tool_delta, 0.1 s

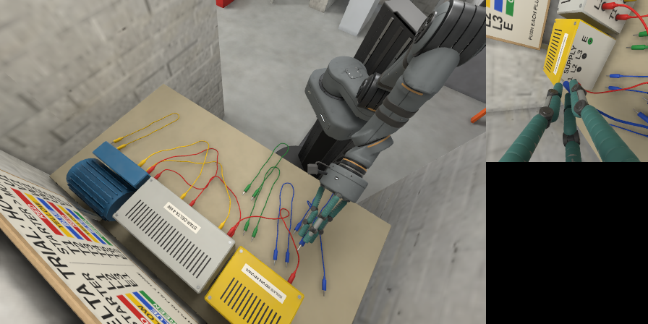R 188 603 83, -49 50 -71, -57 43 70, 16. Base. Camera 831, 2 90 45, 100 -3 0

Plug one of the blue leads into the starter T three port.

R533540493500498500484 B500500500
